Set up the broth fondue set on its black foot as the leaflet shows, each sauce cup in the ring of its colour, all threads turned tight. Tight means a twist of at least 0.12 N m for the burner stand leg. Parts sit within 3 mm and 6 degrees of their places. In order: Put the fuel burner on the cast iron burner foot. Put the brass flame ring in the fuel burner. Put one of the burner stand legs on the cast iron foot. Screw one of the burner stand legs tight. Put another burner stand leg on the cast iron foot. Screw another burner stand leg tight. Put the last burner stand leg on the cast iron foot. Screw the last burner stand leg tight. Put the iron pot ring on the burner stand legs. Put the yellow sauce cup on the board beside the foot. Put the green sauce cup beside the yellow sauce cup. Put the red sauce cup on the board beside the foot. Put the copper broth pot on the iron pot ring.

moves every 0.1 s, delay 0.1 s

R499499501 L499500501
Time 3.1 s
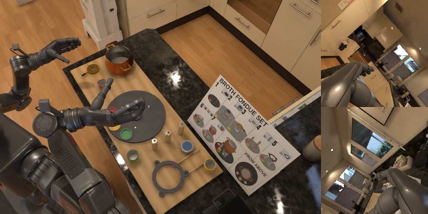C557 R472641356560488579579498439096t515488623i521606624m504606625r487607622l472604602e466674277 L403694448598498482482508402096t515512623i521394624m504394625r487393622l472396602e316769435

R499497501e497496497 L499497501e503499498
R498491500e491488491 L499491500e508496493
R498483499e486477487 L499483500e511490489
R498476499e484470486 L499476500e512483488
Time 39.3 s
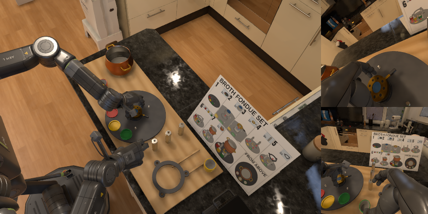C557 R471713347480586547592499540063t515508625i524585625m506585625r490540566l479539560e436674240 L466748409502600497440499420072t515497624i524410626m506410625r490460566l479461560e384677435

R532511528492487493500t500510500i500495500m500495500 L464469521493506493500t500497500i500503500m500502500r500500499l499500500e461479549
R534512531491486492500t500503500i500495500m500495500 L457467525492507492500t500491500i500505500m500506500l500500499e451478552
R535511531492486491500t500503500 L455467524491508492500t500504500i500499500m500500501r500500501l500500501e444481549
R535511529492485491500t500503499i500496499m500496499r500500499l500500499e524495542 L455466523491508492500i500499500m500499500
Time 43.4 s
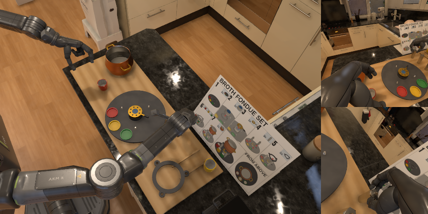C557 R520743386499600500544500590018t515530624i524563625m506563625r490540560l479540555e458683308 L413705439529585456417500444066t515493625i524413626m506413625r490460566l478461559e302669471

R491475500500494499500r500501497l500500498
R479478501500484500500
R469487502500475500500
R466493502500470500500r500501498l500501499
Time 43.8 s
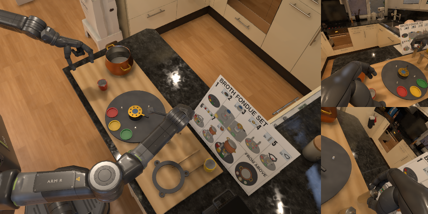C557 R513735387500600500526500597018t515530624i524563625m506563625r490541558l479540553e459681304 L412705439529585456417500444066t515493625i524413626m506413625r490460566l478461559e302669471

R465496502500468500500e500503500
R464496502500468501500e500502504
R464496502500468501500r499502499l500501499e499502506
R464496503500468501500e498502509
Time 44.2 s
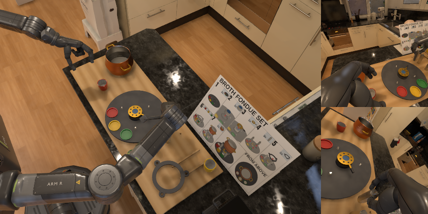C557 R499734388500600500481500598018t515530624i524563625m506563625r490542556l478541552e459682304 L413705439529585456417500444066t515493625i524413626m506413625r490460566l478461559e302669471

R464496503500469500500 Le499496500
R464496503500469500500
R465496502500468501500
R465497502500468501500
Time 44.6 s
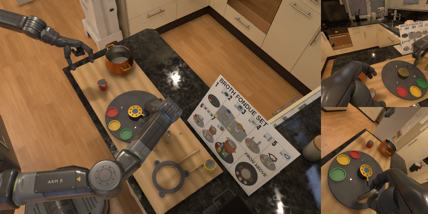C557 R485733389500600500440500580018t515530624i524563625m506563625r490543556l478542551e458683309 L412705439529585456417500444066t515493625i524413626m506413625r490460566l478461559e302668471

R465497502500469500500
R464497502500469500500
R469500501500474500500
R479507501500483500500
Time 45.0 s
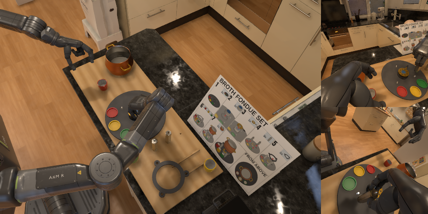C557 R471733390500600500412500548018t515530624i524563625m506563625r490543556l478542551e457684315 L412705439529585456417500444066t515493625i524413626m506413625r490460566l478461559e302668471

R489509500500492501500e498501506
R496505499e499500504
R500500498
R500499498
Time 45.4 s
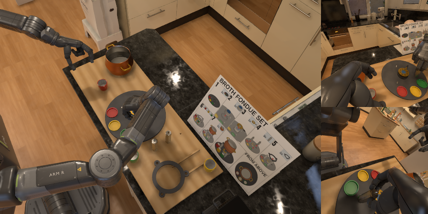C557 R468736391499600500409499542018t515530624i524563625m506563625r490543556l478542551e457684316 L412705439529585456417500444066t515493625i524413626m506413625r490460566l478461559e302668471

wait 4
R500499498
hold
hold
hold
R500501499
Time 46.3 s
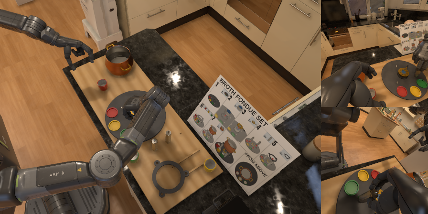C557 R468736390499600500409499542018t515530624i524563625m506563625r490543556l478542551e457685316 L412705439529585456417500444066t515493625i524413626m506413625r490460566l478461559e302668471

R500503499501500500500
R500503499
hold
R499502499
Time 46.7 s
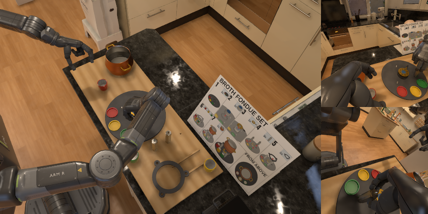C557 R469737390499600501409499542018t515530624i524563625m506563625r490543556l478542551e457685316 L412705439529585456417500444066t515493625i524413626m506413625r490460566l478461559e302668471

R499505499
R499507498
R499506498t500513496
R499503499
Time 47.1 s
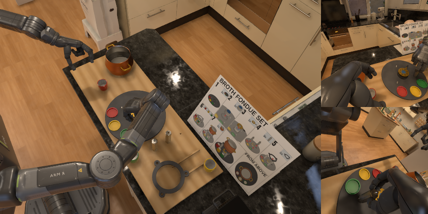C557 R468740390499600501409499542018t515530624i524563625m506563625r490543556l478542551e457687316 L412705439529585456417500444066t515493625i524413626m506413625r490460566l478461559e302668471

R500500499501501499500
R500500498500505500500
R500500498500511500500
R500500499500521500500
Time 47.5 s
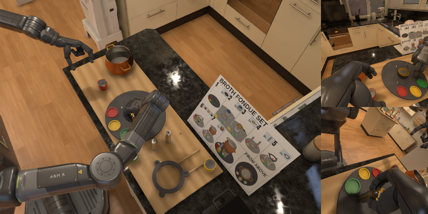C557 R468740390500600501413499549018t514530624i524563625m506563625r490543556l478542551e457687313 L412705439530585456417500444066t515493625i524413626m506413625r490460566l478461559e302668471

R500500499500532500500e505499466
R500500498500543500500
R500500498501549499500e503489454
R499500498501547499500e502481464
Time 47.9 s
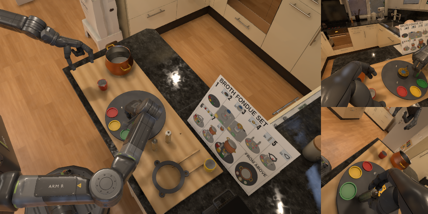C557 R469740390501600501451500587017t513531623i524563625m506562625r490543556l478542551e459685298 L412705439529585456417500444066t515493625i524413626m506413625r490460566l478461559e302668471

R500500498501542500500t504512497
R500500499500538500500
R499500499500537500500
R499500499500536500500e500491496 Le501500500
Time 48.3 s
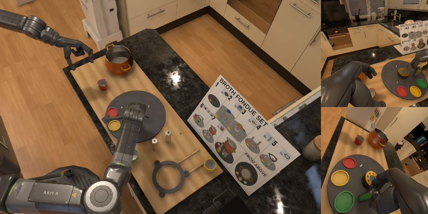C557 R469740390502600500505500600017t514530623i524563625m506562625r490543556l478542551e459677290 L412705439529585456417500444066t515493625i524413626m506413625r490460566l478461559e302668471

R499500498500536501500
R499500498500538500500
R499500499500543500500
R499500499500547500500
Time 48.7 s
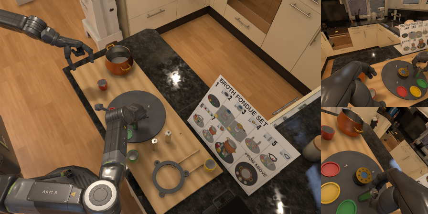C557 R469740390501600500555500583017t514531623i524563625m506562625r490543556l478542551e459677292 L413705439529585456417500444066t515493625i524413626m506413625r490460566l478461559e302668471

R499500499500552500500
R499500499499555500500
R500500500499557500500t505511497i498492498m499493497e496507551
R500500499499558500500
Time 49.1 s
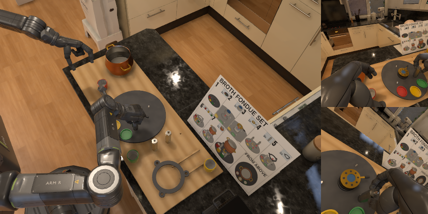C557 R469740390500600500597500523017t514530624i524562625m506562625r490543556l478542551e459680307 L412705439529585456417500444066t515493625i524413626m506413625r490460566l478461559e302668471

R499500499499558499500e489508554
R499500499498556500500t504513497m500496498e487497551
R499500499499549500500e487486544
R499500499499541500500e487483536
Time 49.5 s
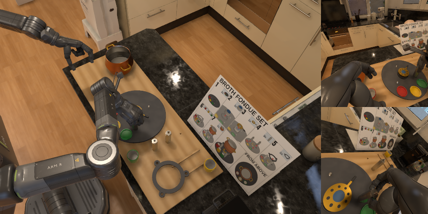C557 R469740390500600499586499450017t514530624i524562625m505561625r490543556l478542551e454679326 L412705439529585456417500444066t515493625i524413626m506413625r490460566l478461559e302669471

R499500499499528501500e490487525 Le500498500
R500500499499517501500
R500500498499508501500
hold
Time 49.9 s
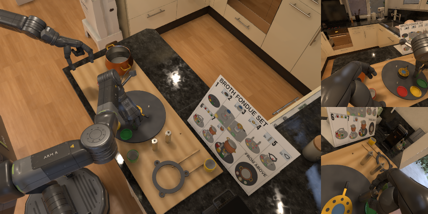C557 R468740390500600499569499428017t514530624i524562625m505561625r490543556l478542551e451676333 L412705439529585456417500444066t515493625i524413626m506413625r490460566l478461559e302668471

R499500498500501501500
hold
Rt505512497i499493498
R500500499500497500500t502506499i500497499m500498499
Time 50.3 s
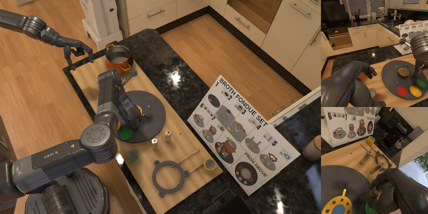C557 R468740390500600499568499427017t514530624i524563625m505561625r490543556l478542551e451676333 L412705439529585456417500444066t515493625i524413626m506413625r490460566l478461559e302668471

R500500499500492500500t499500500i500501500m500501500
R500500499500483501500t500499500
R500499499500472501500t500498500i500502500m500502500e507490482
R500499499500461500500t500498500i500502500m500502500
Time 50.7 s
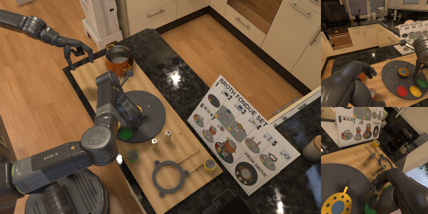C557 R469741390500600499583500444021t514528624i524564625m505563625r490543556l478542551e453674328 L412705439529585456417500444066t515493625i524413626m506413625r490460566l478461559e302668471

R499499499500451500500t500497500i500503500m500504500
R499498498500447501500t501495500i500505500m500507500r500499502l500499501e511488458
R499498497501445501500t501496500m501505500r500498506l501498505
R499498498501445501500t501498500r500499505l500499504e507492452
